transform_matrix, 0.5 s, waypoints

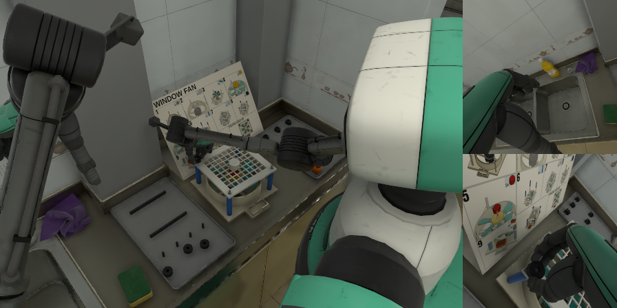R 568 -325 909, 3 2 -100, -2 -100 -2, 20, tips 13 27 124, 24 62 125, 6 63 124, -10 42 56, -22 42 51. L 423 173 1387, 0 0 -100, -100 0 0, 96, tips 15 12 123, 21 -106 124, 4 -106 125, -13 -107 122, -28 -104 102. Base. Camera 59 356 1719, 35 -64 -69, -87 -49 1
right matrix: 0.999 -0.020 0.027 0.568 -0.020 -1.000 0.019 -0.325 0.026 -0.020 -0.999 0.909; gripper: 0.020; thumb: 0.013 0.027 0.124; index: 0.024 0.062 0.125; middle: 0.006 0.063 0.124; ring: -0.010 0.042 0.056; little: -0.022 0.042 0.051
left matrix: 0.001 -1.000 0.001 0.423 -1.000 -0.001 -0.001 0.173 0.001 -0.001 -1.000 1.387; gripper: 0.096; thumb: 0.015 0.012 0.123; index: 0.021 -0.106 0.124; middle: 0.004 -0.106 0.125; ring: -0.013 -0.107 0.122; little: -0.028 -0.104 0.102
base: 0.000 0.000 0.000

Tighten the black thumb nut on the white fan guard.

right matrix: 0.989 -0.149 0.014 0.568 -0.149 -0.989 0.009 -0.324 0.013 -0.011 -1.000 0.909; gripper: 0.005; thumb: 0.018 0.039 0.121; index: 0.022 0.058 0.124; middle: 0.006 0.059 0.123; ring: -0.010 0.044 0.056; little: -0.021 0.041 0.051
left matrix: 0.000 -1.000 0.000 0.424 -1.000 0.000 -0.002 0.172 0.002 0.000 -1.000 1.387
